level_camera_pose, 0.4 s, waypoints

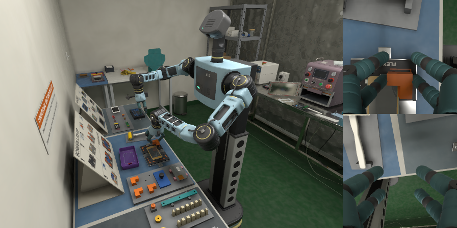R -200 564 1174, 9 100 2, -26 0 97, 42, tips 19 -29 131, 19 29 131, -19 29 131, -19 -29 131. L -109 652 969, -18 91 39, 92 0 40, 28, tips 19 22 131, 19 -22 131, -19 -24 131, -19 24 131. Base. Camera 708, 0 45 89, 100 1 0
R450641544509600502474500597042t500500500i500500500m500500500r500500500 L473663492482591539592500540028t500500500i500500500m500500500r500500500 B500500500

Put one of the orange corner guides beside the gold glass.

Rt500499500 L473665492483591537592500540028m500520493r500480494
